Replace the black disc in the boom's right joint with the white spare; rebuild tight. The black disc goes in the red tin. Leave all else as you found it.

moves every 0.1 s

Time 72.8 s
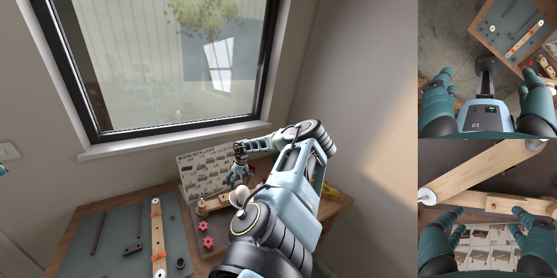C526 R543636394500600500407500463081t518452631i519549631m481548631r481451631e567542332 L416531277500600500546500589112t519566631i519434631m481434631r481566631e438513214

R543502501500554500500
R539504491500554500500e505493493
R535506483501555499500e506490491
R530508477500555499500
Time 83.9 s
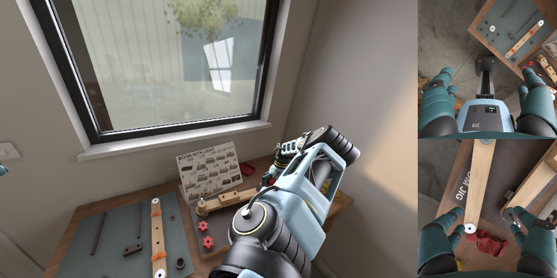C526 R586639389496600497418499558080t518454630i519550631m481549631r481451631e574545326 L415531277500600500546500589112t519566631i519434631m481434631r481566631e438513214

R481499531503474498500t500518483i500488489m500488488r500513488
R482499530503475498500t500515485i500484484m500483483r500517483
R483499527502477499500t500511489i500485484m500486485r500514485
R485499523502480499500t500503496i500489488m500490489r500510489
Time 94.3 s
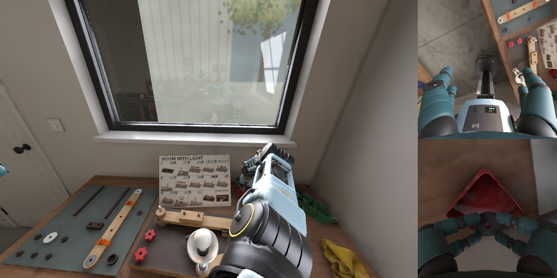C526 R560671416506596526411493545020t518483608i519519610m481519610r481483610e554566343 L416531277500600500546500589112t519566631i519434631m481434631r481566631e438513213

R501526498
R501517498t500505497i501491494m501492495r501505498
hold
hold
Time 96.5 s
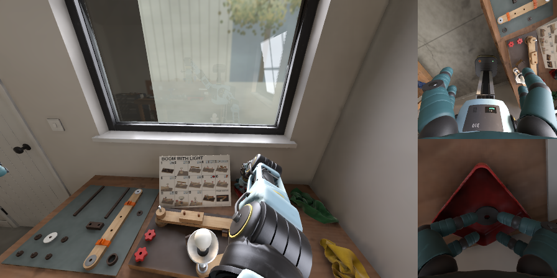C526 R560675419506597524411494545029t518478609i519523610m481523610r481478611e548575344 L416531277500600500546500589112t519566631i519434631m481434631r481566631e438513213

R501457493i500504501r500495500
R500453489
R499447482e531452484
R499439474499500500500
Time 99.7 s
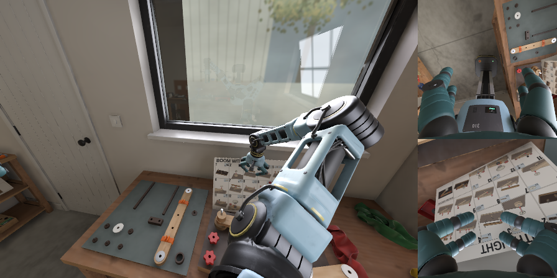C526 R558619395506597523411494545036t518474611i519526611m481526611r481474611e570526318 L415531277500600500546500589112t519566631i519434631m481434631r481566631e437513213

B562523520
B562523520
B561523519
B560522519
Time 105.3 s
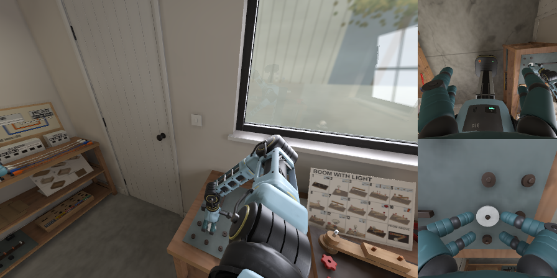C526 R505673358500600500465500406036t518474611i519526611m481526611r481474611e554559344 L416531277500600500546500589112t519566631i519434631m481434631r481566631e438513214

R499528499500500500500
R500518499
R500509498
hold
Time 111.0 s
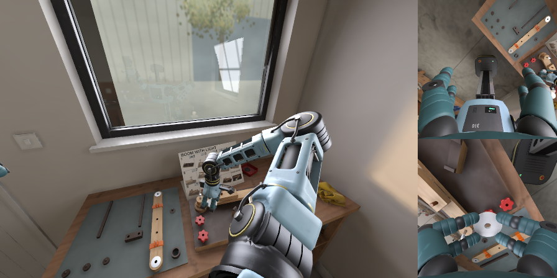C526 R505634358500600500465500406022t518482609i519520609m481520609r481481609e564537332 L416531277500600500546500589112t519566631i519434631m481434631r481566631e438513213

hold
hold
hold
R505484497
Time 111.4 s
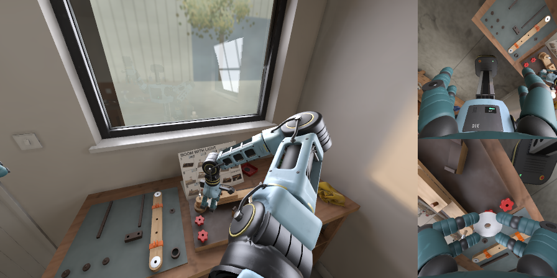C526 R505634358500600500465500406022t518482609i519520609m481520609r481481609e564537332 L416531277500600500546500589112t519566631i519434631m481434631r481566631e438513213

R512467496500501500500
R523450498500502500500
R533442502500503500500
R544445512500504500500
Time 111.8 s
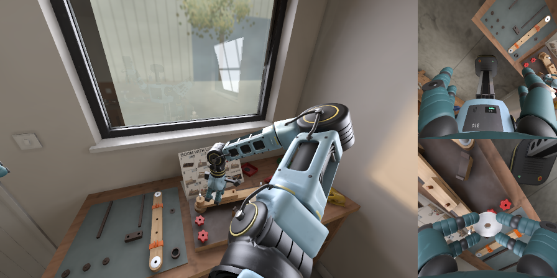C526 R511621358500600501463501407022t518482609i519520609m481520609r481481609e569529322 L416531277500600500546500589112t519566631i519434631m481434631r481566631e438513213

R553456521499504500500e521490463
R559474532499505500500e517499475
R562491539499504500500e511506489
R563507544500504500500e506511502
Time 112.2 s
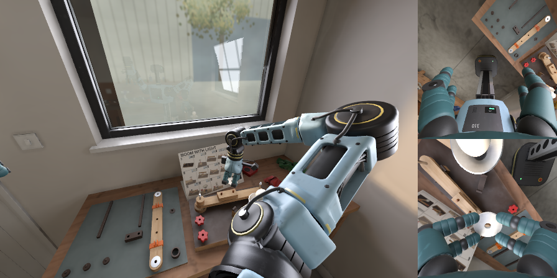C526 R529610368499600500458499409022t518482609i519520609m481520609r481481609e575527313 L416531277500600500546500589112t519566631i519434631m481434631r481566631e438513214

R562517546500504499500e502515511
R559525546501504499500e499520520
R556531546501504499500e496525526
R553536546501504498500e493529530
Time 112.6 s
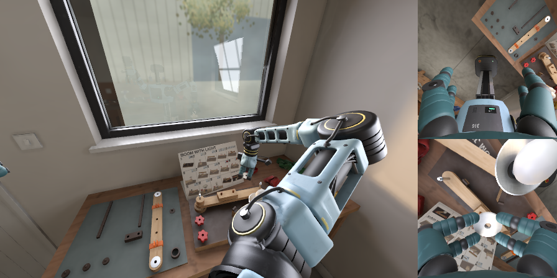C526 R549617384498600499454498411022t518482609i519520609m481520609r481481609e576534318 L416531277500600500546500589112t519566631i519434631m481434631r481566631e438513213

R552539546501504498500
R549541545502504498500
R546541543
R538536537502503498500
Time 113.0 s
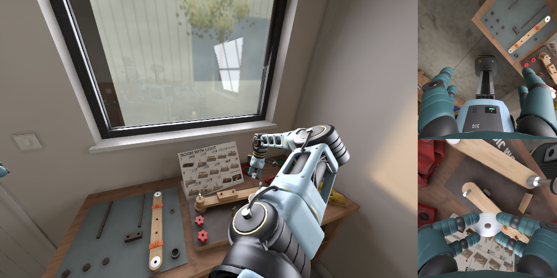C526 R565631399499600498451498413022t518482609i519520609m481520609r481481609e571546329 L416531277500600500546500589112t519566631i519434631m481434631r481566631e437513213

R529528528502503498500
R518516517
R509507508
hold
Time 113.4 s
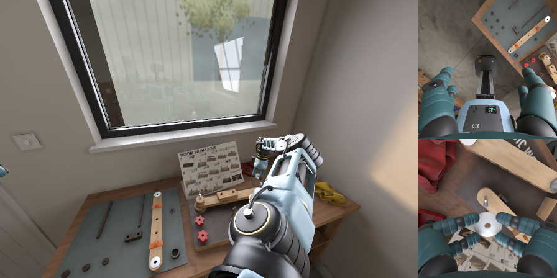C526 R573639406499600499448499414022t518482609i519520609m481520609r481481609e566554336 L415531277500600500546500589112t519566631i519434631m481434631r481566631e437513213

hold
hold
hold
R505506496
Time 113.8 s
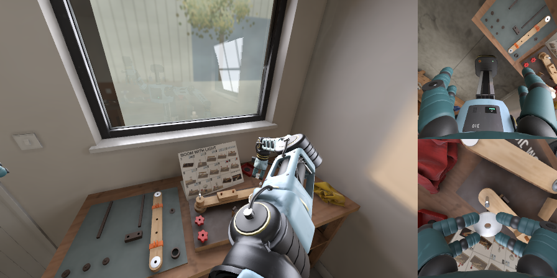C526 R573639407500600500448500414022t518482609i519520609m481520609r481481609e565555336 L416531277500600500546500589112t519566631i519434631m481434631r481566631e437513213

R509512493 L501500498
R512515492
R512514492
R508513494
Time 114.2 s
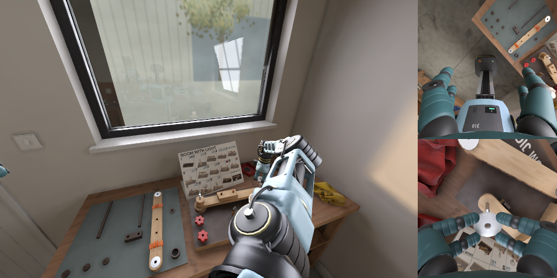C526 R576644405500600500448500414022t518482609i519520609m481520609r481481609e565556336 L416531277500600500546500589112t519566631i519434631m481434631r481566631e437513213

R504512496
R501511498
R500510499
R501507498
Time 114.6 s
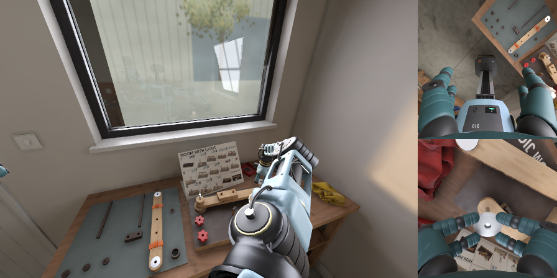C526 R577648405500600500448500414022t518482609i519520609m481520609r481481609e564558337 L416531277500600500546500589112t519566631i519434631m481434631r481566631e437513213

hold
hold
R500499498
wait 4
R499499497
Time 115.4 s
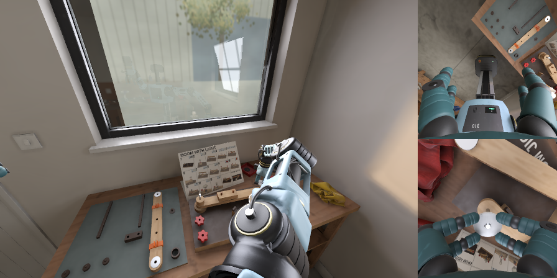C526 R577649405500600500448500414022t518482609i519520609m481520609r481481609e564558337 L416531277500600500546500589112t519566631i519434631m481434631r481566631e437513213

hold
hold
hold
R500510498
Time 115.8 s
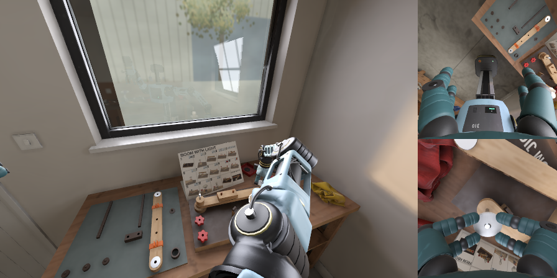C526 R577649404500600500448500414022t518482609i519520609m481520609r481481609e564558337 L416531277500600500546500589112t519566631i519434631m481434631r481566631e437513213

R500522497
R500530498500500501500
R500531499
R500525499
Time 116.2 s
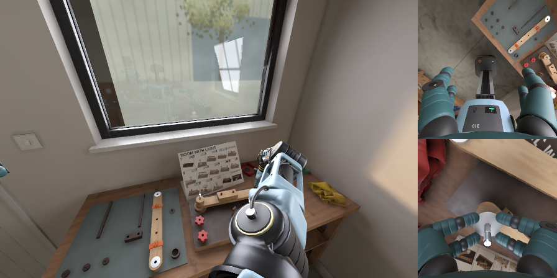C526 R577658404499600499448499415022t518482609i519520609m481520609r481481609e559564341 L416531277500600500546500589112t519566631i519434631m481434631r481566631e437513213

R500517499
R501509499501500499500
hold
hold
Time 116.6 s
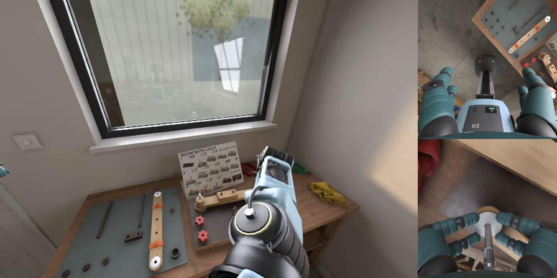C526 R577663404500600500448500414022t518482609i519520609m481520609r481481609e554568343 L416531277500600500546500589112t519566631i519434631m481434631r481566631e438513213

R500499498
hold
Rt500503498i500493496m500493496r500507496
Rt500502499i500497498m500497498r500503498
R500500498t500501500i500501500m500500501r500500501
Rt500498500i500502500m500502500r500498500
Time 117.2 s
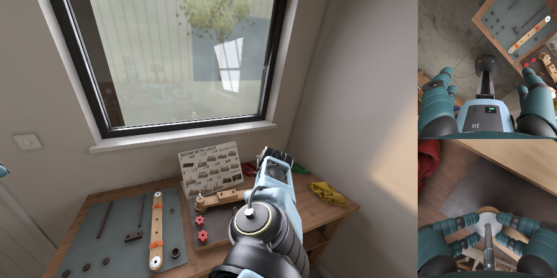C526 R577663405500600500448500414022t518482609i519520609m481520609r481481609e554568343 L416531277500600500546500589112t519566631i519434631m481434631r481566631e438513213

R500499498t500495500i500504500m500504500r500495500
R500491497t500492502i500506502m500507502r500492502
R499477497m500507503r500494502e515481493 Le501502502
R499462497m500503502
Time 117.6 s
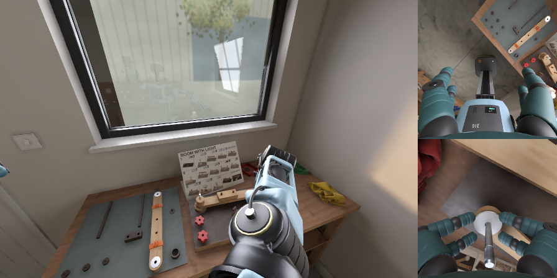C526 R577661404500600500448500415034t518475610i519525610m481526610r481475610e557566342 L416531277500600500546500589112t519566631i519434631m481434631r481566631e438513213

R499450498
R499448499
R499453499
R500466499
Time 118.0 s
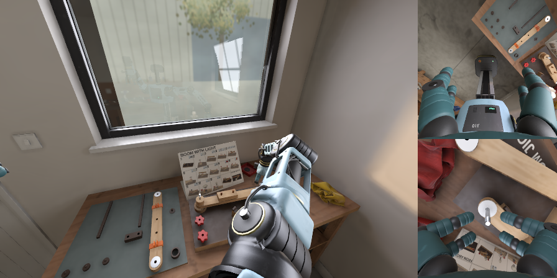C526 R577645405500600500448501414036t518474611i519526611m481527611r481474611e564555337 L416531277500600500546500589112t519566631i519434631m481434631r481566631e437513213

R500480498
hold
hold
hold
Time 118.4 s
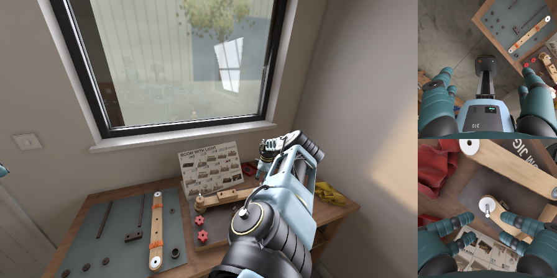C526 R577640404500600500448500414036t518474611i519526611m481527611r481474611e565552336 L416531277500600500546500589112t519566631i519434631m481434631r481566631e437513213

hold
Rt500498502i500502502m500502502r500498502
Rt500490511i500511511m500510511r500490511
Rt500477519i500525519m500524519r500475519
Rt500469517i500533518m500533517r500467518
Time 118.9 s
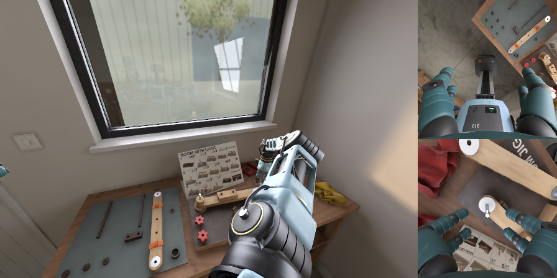C526 R577640404500600500448500414068t519457626i519542625m481541625r481458625e565552336 L416531277500600500546500589112t519566631i519434631m481434631r481566631e437513213

Rt500474509i500529510m500529510r500471510
Rt500485503i500517503r500483503
Rt500492500i500509500m500509500r500491500
hold
hold
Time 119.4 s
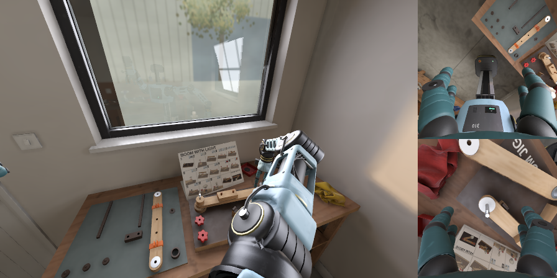C526 R577640404500600500448500414112t519435631i519566631m481566631r481434631e565552336 L416531277500600500546500589112t519566631i519434631m481434631r481566631e437513213

R504500492500514500500t500512500i500488500m500488500r500512500
R508501486500529500500t500512500
R512501480500543500500t500511500i500488500m500488500r500511500
R513501477500550500500t500503500i500494500m500493500r500507500e508488491
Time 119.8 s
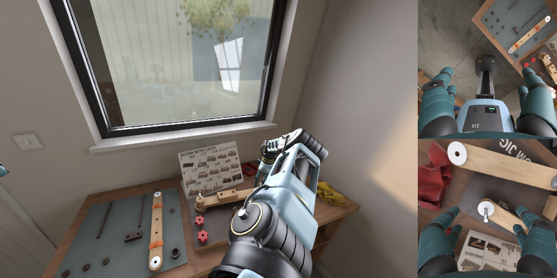C526 R579641401500600500428500431092t519446631i519555631m481555631r481445631e566549334 L416531277500600500546500589112t519566631i519434631m481434631r481566631e438513213

R514501475500554500500t500503500i500495501m500495501r500505501
R514501475500555500500t500504500i500496500m500496500r500503500
R514502475500556500500r500503500
R514502475500556500500t500499500i500501500m500501500r500499500
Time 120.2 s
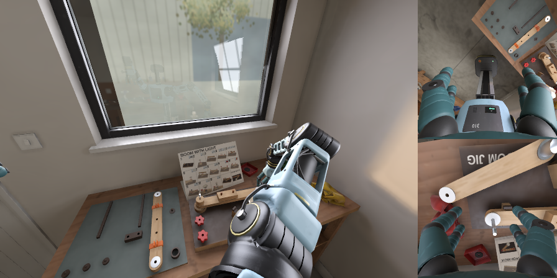C526 R584642393500600500401500488083t519450631i519550632m481550632r481450632e568544331 L416531277500600500546500589112t519566631i519434631m481434631r481566631e437513213

R514502476500556500500t500503500i500495500m500495500r500505500
R514502476500555501500t500501500i500499500m500499500r500502500
R513504478500555501500t500503500i500496500m500496500r500504500e500494498
R511508480499553501500t500499500i500501500m500501500r500498500
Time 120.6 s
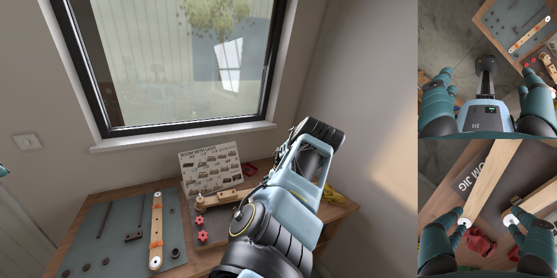C526 R588643386500600501414500551080t519452631i519548632m481548632r481452632e568539329 L416531277500600500546500589112t519566631i519434631m481434631r481566631e437513213

R511519481499544500500t500503500i500495500m500495500r500504500
R510531482499532500500t500500499i500501499m500501499r500499499
R507537487500518500500
R504536493t500498500
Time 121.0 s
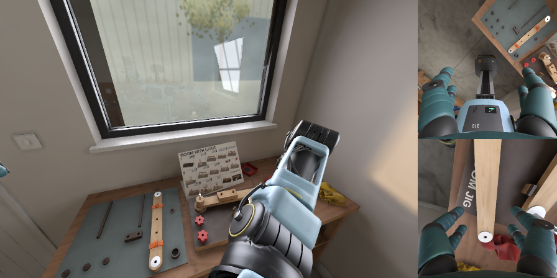C526 R591652381499600500442500582078t519452631i519547631m481547631r481452631e568543331 L416531277500600500546500589112t519566631i519434631m481434631r481566631e438513213

R501525497m500502500r500499500
Ri500501500
hold
hold
